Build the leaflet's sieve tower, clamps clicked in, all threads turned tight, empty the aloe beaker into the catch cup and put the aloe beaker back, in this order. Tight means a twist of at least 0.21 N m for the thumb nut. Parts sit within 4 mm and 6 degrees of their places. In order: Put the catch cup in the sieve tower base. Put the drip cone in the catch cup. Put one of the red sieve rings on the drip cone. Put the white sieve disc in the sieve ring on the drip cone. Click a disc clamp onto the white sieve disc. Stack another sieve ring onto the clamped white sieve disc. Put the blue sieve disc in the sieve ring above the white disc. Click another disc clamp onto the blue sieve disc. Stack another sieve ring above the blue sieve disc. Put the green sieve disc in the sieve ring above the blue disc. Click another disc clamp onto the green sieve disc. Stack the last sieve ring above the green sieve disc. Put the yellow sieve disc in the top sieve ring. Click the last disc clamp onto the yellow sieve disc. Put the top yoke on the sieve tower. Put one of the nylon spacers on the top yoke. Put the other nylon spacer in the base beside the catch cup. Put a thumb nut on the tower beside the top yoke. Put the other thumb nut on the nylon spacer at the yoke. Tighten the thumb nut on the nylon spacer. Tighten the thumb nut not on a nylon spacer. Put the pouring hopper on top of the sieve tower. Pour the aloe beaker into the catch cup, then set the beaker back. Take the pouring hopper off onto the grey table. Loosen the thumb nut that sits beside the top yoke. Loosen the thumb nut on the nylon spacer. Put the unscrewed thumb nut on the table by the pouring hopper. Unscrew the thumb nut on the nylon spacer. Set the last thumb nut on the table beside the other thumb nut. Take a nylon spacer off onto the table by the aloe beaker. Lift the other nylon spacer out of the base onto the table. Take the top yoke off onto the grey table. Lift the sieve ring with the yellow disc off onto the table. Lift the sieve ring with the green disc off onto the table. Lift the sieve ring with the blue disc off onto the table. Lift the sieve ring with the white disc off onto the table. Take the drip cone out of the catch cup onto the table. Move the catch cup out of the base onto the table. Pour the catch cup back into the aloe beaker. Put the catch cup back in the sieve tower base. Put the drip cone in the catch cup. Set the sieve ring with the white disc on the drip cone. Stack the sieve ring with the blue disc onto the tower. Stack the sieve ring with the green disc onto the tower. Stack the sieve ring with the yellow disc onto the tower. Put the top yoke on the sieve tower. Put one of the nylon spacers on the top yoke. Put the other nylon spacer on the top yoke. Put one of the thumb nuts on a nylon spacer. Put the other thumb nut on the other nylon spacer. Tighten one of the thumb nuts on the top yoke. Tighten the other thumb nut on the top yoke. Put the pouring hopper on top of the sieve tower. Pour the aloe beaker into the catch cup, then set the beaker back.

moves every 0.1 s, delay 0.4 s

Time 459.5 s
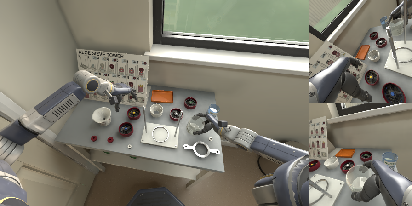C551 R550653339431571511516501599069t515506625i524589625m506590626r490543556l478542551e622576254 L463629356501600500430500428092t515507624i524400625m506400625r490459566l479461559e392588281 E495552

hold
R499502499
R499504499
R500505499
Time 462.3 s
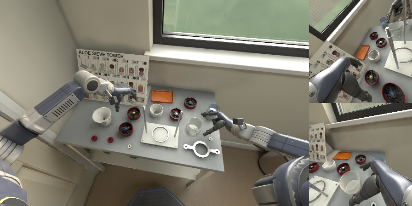C551 R561645337431571511516501599096t515491624i524602626m507602626r490541564l479539559e625562254 L463629356501600500430500428092t515507624i524400625m506400625r490459566l479461559e392588281 E495552

R499498499500499498500t500502501i500501500
R497496499500497495500t500507502i500499500m500497500r500500499l500500499
R495493500500496491500t500502501i500501500m499500500r500499500l500500501
R493491501500495487500t500505501i500499500m500498500r500500499l500500499
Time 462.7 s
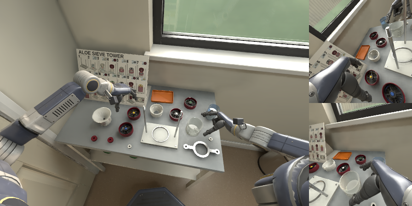C551 R561645337431571511516501599096t515491624i524602626m507602626r490541566l479539559e625562254 L463629356501600500430500428092t515507624i524400625m506400625r490459566l479461559e392588281 E495552

R492490501501494485500t500498499i500499500m500500499r500500501l500500501
R491490500501493484500t500501500m500498500l500501500
R490490501500493484500t500497499m500501500l500500501
R490492502500493484500m500501500
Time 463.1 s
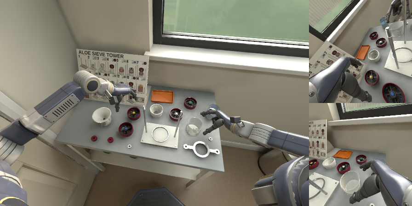C551 R560644337438578508512500599091t515495625i524602625m506601626r490540565l479539559e625559256 L463629356501600500430500428092t515507624i524400625m506400625r490459566l479461559e392588281 E495552

R489495502500493484500m500501500e493485528
R488499501500493484500e491487531
R488502501501493485500e489491532
R489504500501494485500
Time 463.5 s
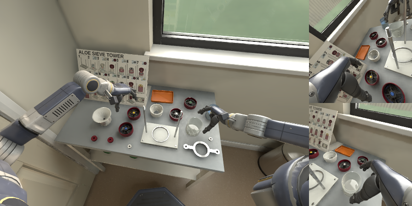C551 R557640338458591503501497600090t515495625i524600626m506600625r490540566l479539560e624552263 L463629356501600500430500428092t515507624i524400625m506400625r490459566l479461559e392588281 E495552

R490505499500494485500
R491506499500494486500
R493505499500495489500
R495503499500497493500
